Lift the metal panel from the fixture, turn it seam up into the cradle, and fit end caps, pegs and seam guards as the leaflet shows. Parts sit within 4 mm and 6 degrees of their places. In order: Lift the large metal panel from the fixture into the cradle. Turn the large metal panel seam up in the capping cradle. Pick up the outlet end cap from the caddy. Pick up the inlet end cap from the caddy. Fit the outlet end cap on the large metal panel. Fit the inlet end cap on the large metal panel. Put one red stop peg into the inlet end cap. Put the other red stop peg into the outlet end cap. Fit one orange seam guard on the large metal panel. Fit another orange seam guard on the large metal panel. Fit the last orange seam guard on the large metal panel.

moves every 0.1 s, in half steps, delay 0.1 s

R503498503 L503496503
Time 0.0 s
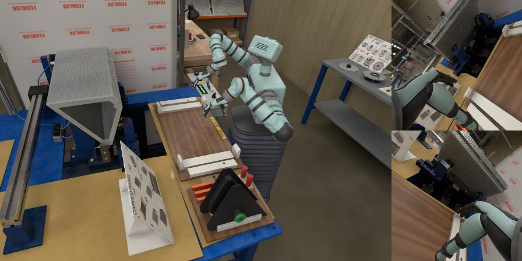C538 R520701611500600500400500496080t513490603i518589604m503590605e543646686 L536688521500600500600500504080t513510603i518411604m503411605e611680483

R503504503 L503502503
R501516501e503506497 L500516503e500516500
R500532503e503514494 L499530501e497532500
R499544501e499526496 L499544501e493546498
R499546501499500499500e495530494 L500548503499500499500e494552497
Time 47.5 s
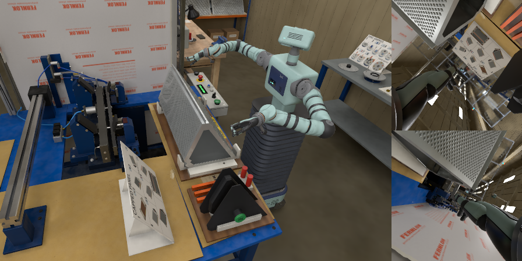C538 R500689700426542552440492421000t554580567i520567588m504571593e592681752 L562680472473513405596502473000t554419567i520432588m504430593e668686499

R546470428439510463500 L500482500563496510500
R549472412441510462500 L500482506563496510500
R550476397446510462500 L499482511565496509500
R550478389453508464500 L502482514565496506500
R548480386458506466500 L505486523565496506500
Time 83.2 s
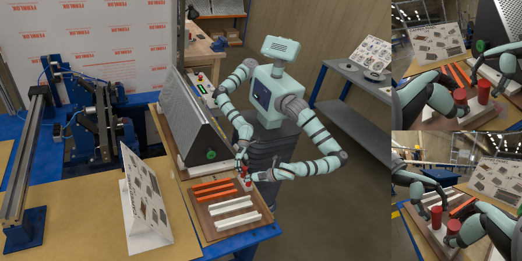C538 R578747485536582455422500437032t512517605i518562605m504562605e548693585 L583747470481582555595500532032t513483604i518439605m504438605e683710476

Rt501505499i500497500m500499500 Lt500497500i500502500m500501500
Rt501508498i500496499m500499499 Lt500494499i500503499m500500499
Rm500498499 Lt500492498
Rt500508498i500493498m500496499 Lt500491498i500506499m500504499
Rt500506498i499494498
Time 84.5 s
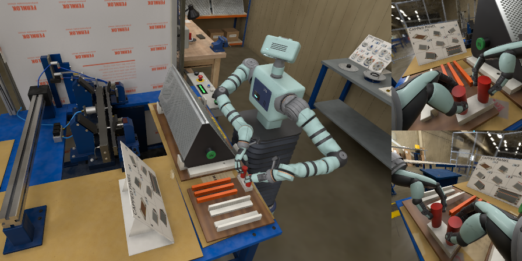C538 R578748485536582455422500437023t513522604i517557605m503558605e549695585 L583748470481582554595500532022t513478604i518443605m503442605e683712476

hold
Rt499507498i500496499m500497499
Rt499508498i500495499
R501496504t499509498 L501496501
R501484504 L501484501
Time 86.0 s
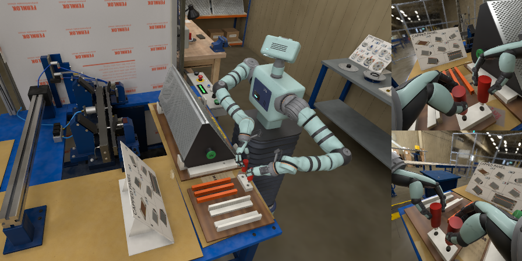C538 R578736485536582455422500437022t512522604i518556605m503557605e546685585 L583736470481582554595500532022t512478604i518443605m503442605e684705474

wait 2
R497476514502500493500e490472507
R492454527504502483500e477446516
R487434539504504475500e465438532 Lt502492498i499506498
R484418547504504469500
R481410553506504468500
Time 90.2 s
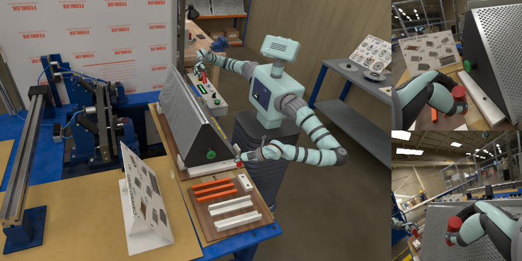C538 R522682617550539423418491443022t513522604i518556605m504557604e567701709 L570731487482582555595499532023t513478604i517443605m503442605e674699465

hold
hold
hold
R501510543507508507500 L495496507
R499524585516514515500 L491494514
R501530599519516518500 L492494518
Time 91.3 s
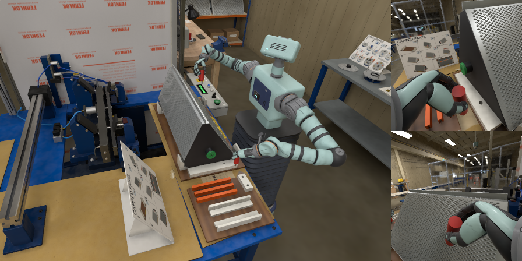C538 R521693648526562426411486456022t513522604i518556605m504557604e588705715 L567730493482582554595499532023t513478604i517443605m503442605e670698463

R478540588524514511500t500509498 L484498520e479506492
R467544582522514507500 L481500523e473508492
R452548569523510501500 L479502525e472512493
R437552552523508495500 L478506526e471518494
R428558536522506488500 L475510526
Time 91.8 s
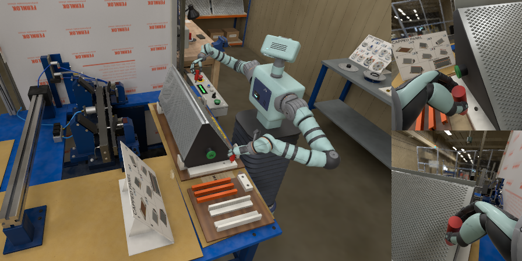C538 R512706671513578438408487464022t513522604i518556605m504557604e592707715 L562731499482582554595499533023t513478604i517443605m503442605e663701461

R430564521519506488500e442492490 L475512526
R453576502515504492500e463520483 L480516526
R479588486509502495500 L489520524
R500584479 L496520520
R509570478 L499520514
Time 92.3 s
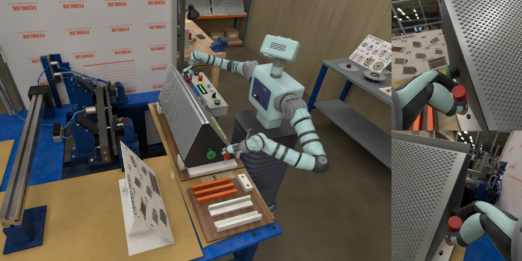C538 R497727675519584449406500466022t513522604i518556605m504557604e581709712 L556736506482582554595499532023t513478604i517443605m503442605e654709462

R509554483 L501520510
R505540490 L501520507
R502520496 L500512503
hold
hold
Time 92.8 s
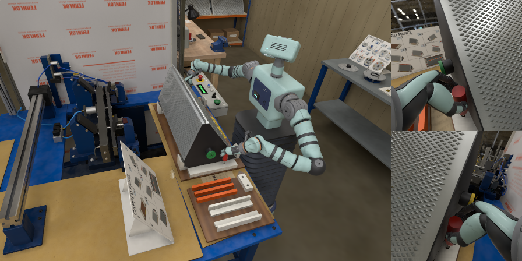C538 R499741672518584450406500467022t513522604i518556605m504557604e583717708 L555742509482582554595499533023t513478604i517443605m503442605e653715464

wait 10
R503496497 L503498497
hold
L501496499
L501496499
hold
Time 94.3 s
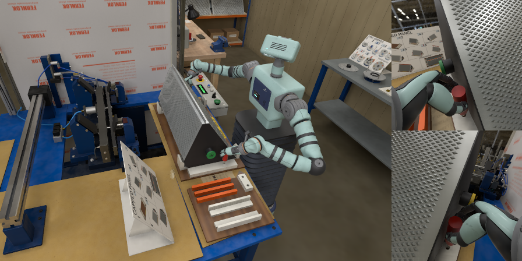C538 R499741672518584450406500467022t513522604i518556605m504557604e584717708 L555742508482582554595499533023t513478604i517443605m503442605e654715464

hold
R506500500500502500500 L503500500
R508504500499502501500 L501502501
R508506500 L501502501
R506506500 L501504499499500501500
R503506500499502499500 L501506499
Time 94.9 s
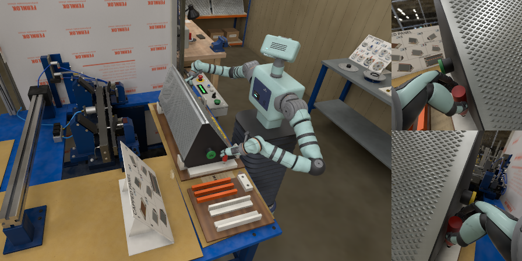C538 R500743672517584449405500468022t513522604i518556605m504557604e585719708 L555743509482582554595499533023t513478604i517443605m503442605e654715464

R503508500 L501506499
R503508500500500500500 L501506499
R501506499 L503506500
L503504500
hold
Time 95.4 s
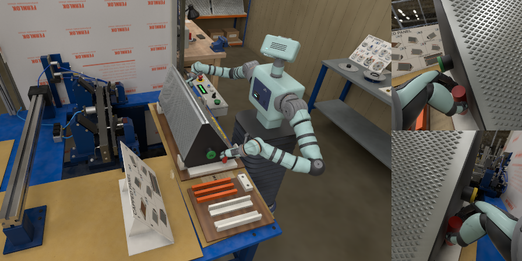C538 R500745672517584448405500468022t513522604i518556605m504557604e586720707 L555745509482582554595500533023t513478604i517443605m503442605e654717466

R503496500
hold
hold
R501502499 L501502499
R501510499 L501510499
R503512500 L501512501
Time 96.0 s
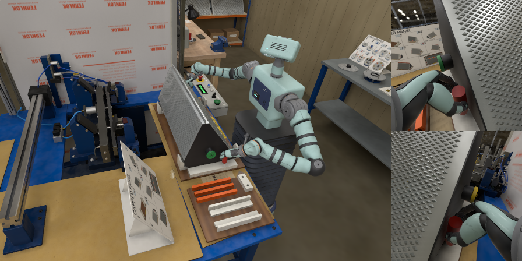C538 R500746671517584448405500468022t513522604i518556605m504557604e586720707 L555747508482582554595500533023t513478604i517443605m503442605e654717466

R501510501t500506499i500496499m500498499 L501510501t500494499i500505499m500502500
Rt500502500i500499500m500499500 L501504499t500498500i500502500m500501500
Rt500499500i500501500m500501500 Lt500501500i500499500m500499500
Rt500499500i500502500m500501500 Lt500501500i500498500m500498500
Rt500498500i500502500m500502500 Lt500501500i500498500m500498500
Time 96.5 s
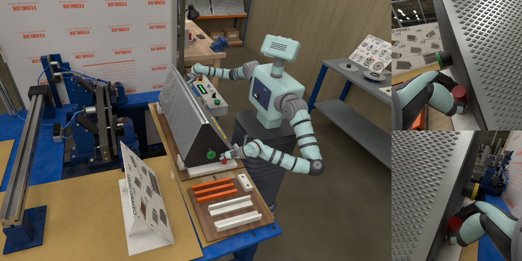C538 R500749672517584448405500468025t513520604i518557605m504558605e586722706 L555749509482582554595500532025t512480604i518442605m503442605e655719467

Rt500498500i500503500m500503500 Lt500502500i500497500m500497500
Rt500495500i500506500m500506500 Lt500506500i500494500m500494500
Rt500494500i500506500 Lt500506500
Lt500505500i500496500
Rm500502500
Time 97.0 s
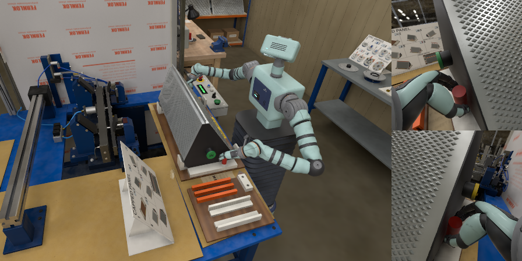C538 R500749672517584448405500468036t512515604i518564605m504564605e586722706 L555749508482582554595500533037t512485604i518436605m503435605e655719467

hold
Ri499501500
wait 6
R501476504 L505478493
R498456510 L508456488t500496500i500503500m500503500
R499446514e492476512 L506448483500504500500t500494500i500505500m500505500
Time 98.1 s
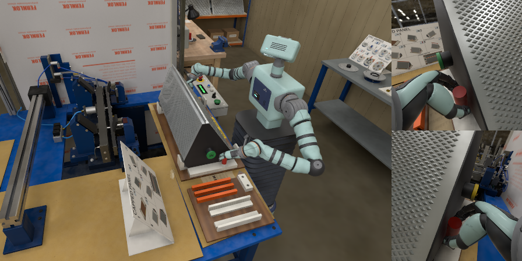C538 R500747672517584448405500468039t512513604i517565605m504566605e586721707 L555747508482582554595500533039t512487604i518435605m503435605e655717466

R502442514 L505448479497508500500i500505500m500505500
R507446510 L503458473492516500500t500496500i500505500m500505500
R513454505497500500500 L500470467489524499500t501497500i500502500m500501500e495454480
R518458502 L500476465486528499500t500499500i500502500m500502500
R521460502 L499480463484530501500t500498500i500502500
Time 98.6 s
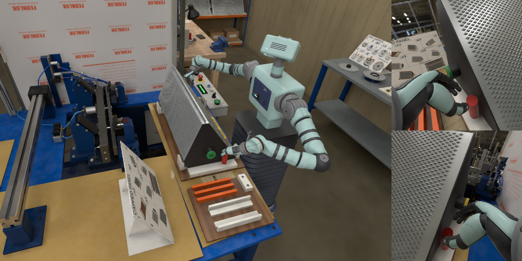C538 R501733675517584448405500468039t512513604i517565605m504566605e586713711 L556736501488585551598501521026t513480604i518441605m503441605e654703460

R520458501499500499500 L499480463484532501500t500494499i500505499m500503499
R518460502496500498500 L500480465486532499500t500500501i500499500m500501500
R518462502 L499482466486532499500t500502500i500498500
R518464499 L494486467484530501500t500503500m500499500
R517470495499498499500 L491496473486532502500m500499500
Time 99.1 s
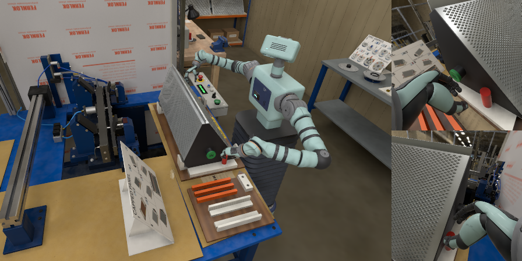C538 R506723676517583446405500469039t512513604i517565605m504566605e589708714 L556731491502592540600502491023t513478605i518442605m503443605e650696457

R515474492 L488504478487532504500
R512478489 L484512479488532505500
R512482486 L481518482490532507500
R512482486 L479520486491532508500
R512482486 L479520486490532509500
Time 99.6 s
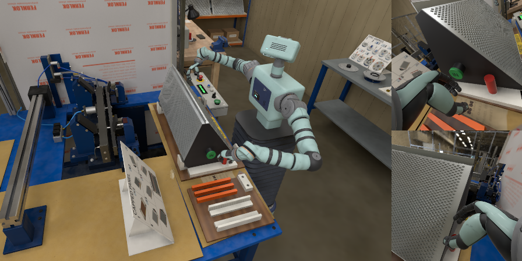C538 R509717673518582446405500468039t512513604i517565605m504566605e591704716 L552734484509596527592503460025t513480604i518442605m503442605e641701457

R511484485 L479520486490532509500
R511484485 L481520485491534508500
R512482486 L481520485491534508500
R512482486 L479520486491532508500
R512484486 L482520486490532507500
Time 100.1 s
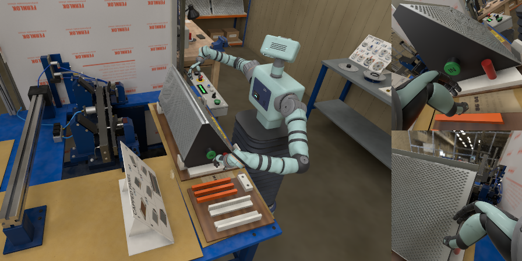C538 R512713669518582446405500468039t512513604i517565605m504566605e592702716 L545740480507598516574506433025t513480604i518442605m503442605e629707459

R512484486 L481520485488532508500
R512482486 L481520485490532509500
R512482486 L482520486491532508500
R512484486 L484520488490530507500
R510486488 L484518488491528508500
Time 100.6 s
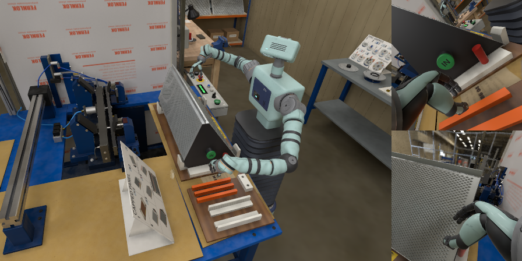C538 R514709665518582446405500468039t512513604i517565605m504566605e593700717 L540747476504600506549504413025t513480604i518442605m503442605e618710463

R509488489 L488512490493522507500
R507490493 L493508493494516503500
L497502497497508503500
hold
hold
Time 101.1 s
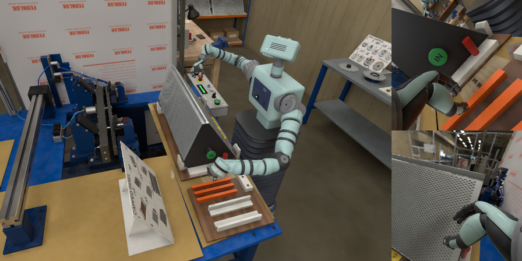C538 R516706663518582446405500468039t512513604i517565605m504566605e594699717 L536751473500600500532501405025t513480604i518442605m503442605e611711465

hold
hold
R501498499
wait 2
R503496500
hold
L501500499
L501520499
L501538499499500499500
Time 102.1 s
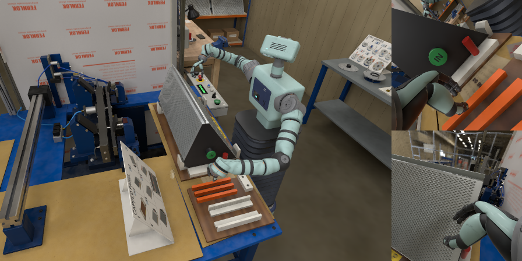C538 R516706663518582446405500468039t512513604i517565605m504566605e593699717 L536751473499600500532500405025t513480604i518442605m503442605e611711465

L503540500
L503534500t500498500i500502500m500502500
L503528500t500492500i500508500m500508500
L503524500t500497500i500503500m500501500
L503514500t501494499i500503499m500501500
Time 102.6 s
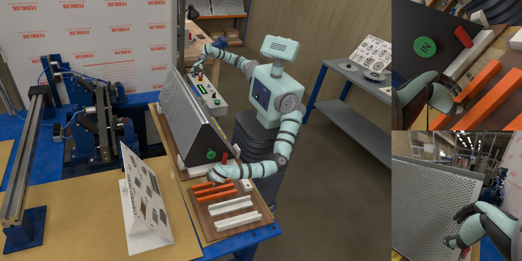C538 R516706663518582446405500468039t512513604i517565605m504566605e593699717 L536761473500600500532500405020t513477604i518444605m503444605e610715468

Lt500498500i500503500m500504500
Lt500497500i500504500m500505500
Lt500502500i500498500m500505500
Lt500497499i500501499m500500499
Lt501490497i500505498m500501498
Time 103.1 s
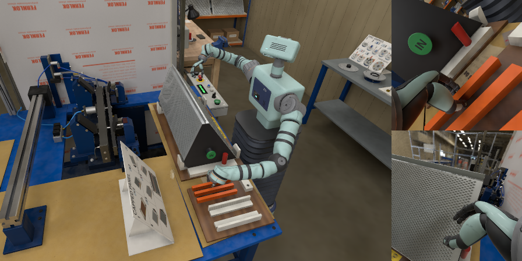C538 R516706663518582446405500468039t512513604i517565605m504566605e593699717 L536763473500600500532500405014t513475605i518448605m503448606e610716469

Lt501485495i500509497m501503498
hold
Lt501488496m500505498
hold
L500492500
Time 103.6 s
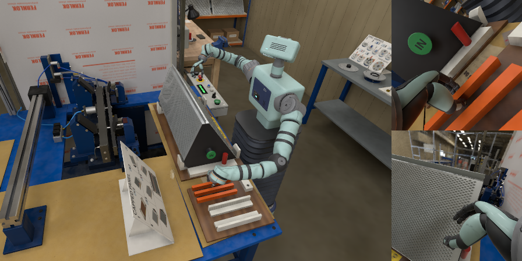C538 R516706663518582446405500468039t512513604i517565605m504566605e593699717 L536763473500600500532500405011t513472604i518448605m503448605e610716469

L500474500
L503452500
L503434500500496500500
L503422500500494500500
L504410499501486499500
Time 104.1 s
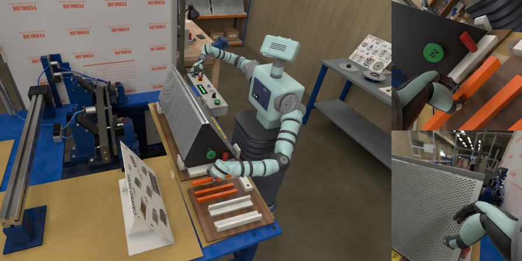C538 R516706663518582446405500468039t512513604i517565605m504566605e593699717 L536752473500600499534499406011t513472604i518448605m503448605e611712466

L504402499503478500500
L504396499501474501500
L504394499500474500500e515454481
L504394499501474499500
L503396497501472499500
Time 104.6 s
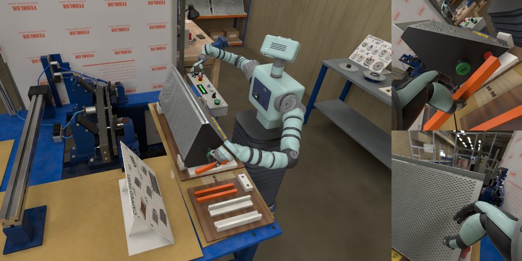C538 R516706663518582446405500468039t512513604i517565605m504566605e593699717 L536725472500600499553499415011t513472604i518448605m503448605e616700460

L504396499500472500500
L504394499501474501500
L504394499501472501500
L503396503500472500500
L499400514500470500500
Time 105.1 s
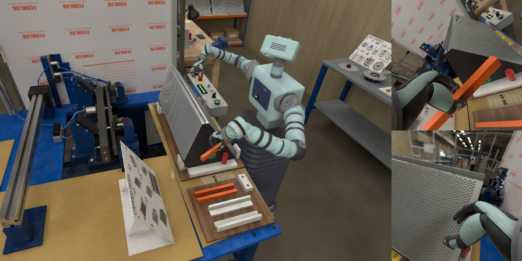C538 R516706663518582446405500468039t512513604i517565605m504566605e593699717 L537696472500600500574500433011t513472604i518448605m503448605e618684456

L495408524500466500500
L489424535500464500500
L485440546501464501500
L480456556501464501500
L476468563501464501500
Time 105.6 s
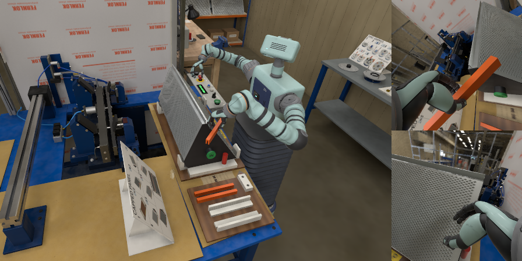C538 R516706663518582446405500468039t512513604i517565605m504566605e593699717 L534676481501600500592499461011t513472604i518448605m503448605e615670457

L471482572499464501500
L470494579499464501500
L468500583501464501500e442486526
L469504585501466501500e439482531
Re499508499 L469504585501466501500e437474538
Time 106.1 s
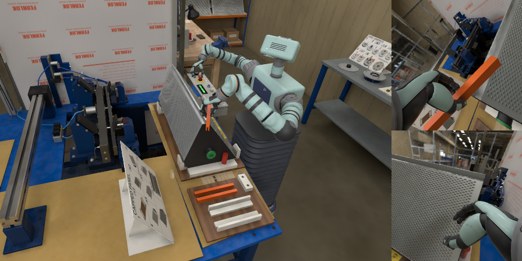C538 R516707663518582446405500468039t512513604i517565605m504566605e593699717 L525674503501600500600499495011t513472604i518448605m503448605e603663462

L468504583501464501500
L468504581501466501500
L471502575500468503500i499509497m501504499
L480502559499474501500
L488500538500482500500
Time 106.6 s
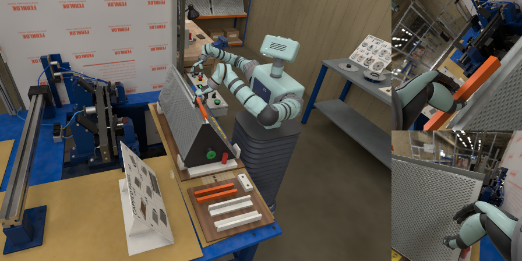C538 R516707663518582446405500468039t512513604i517565605m504566605e593700717 L515676525501600499596500526011t513472604i518448604m503448605e586654476

L496498520501492501500
hold
hold
hold
hold
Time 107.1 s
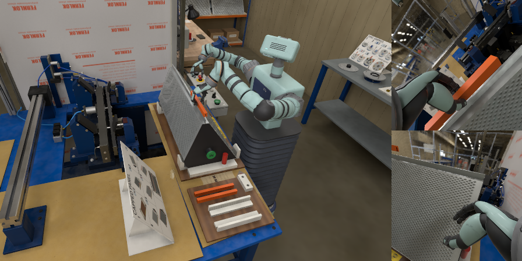C538 R516706663518582446405500468039t512513604i517565605m504566605e593700717 L514676529500600500595500532011t513472604i518448604m504448605e583651480

hold
hold
hold
hold
hold
hold
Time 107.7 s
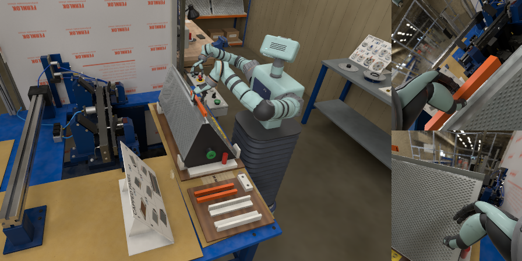C538 R516707663518582446405500468039t512513604i517565605m504566605e593700717 L514676529500600500595500532011t513472604i518448604m504448605e583651480

hold
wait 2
L506508497499500501500
L509520498
L507520499499500501500
L504514499
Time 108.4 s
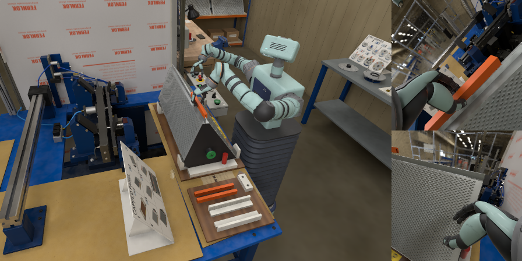C538 R516707663518582446405500468039t512513604i517565605m504566605e593700717 L514678529500600499595501532011t513472604i518448604m504448605e583652480

L503506500
hold
hold
hold
L503504497
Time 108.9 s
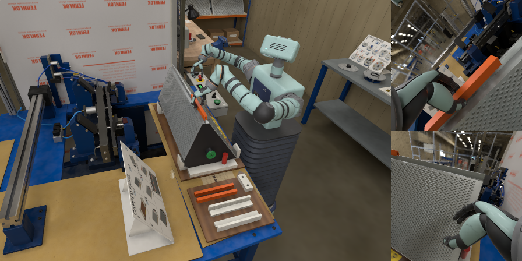C538 R516707663518582446405500468039t512513604i517565605m504566605e593700717 L514681529499600498595501532011t513472604i518448604m504448605e583654479

L503512497
L504514499
L504514499t502491498i499507498m500503499
Lt501497499i500502499m500501499
Lt500501500i500499500m500499500
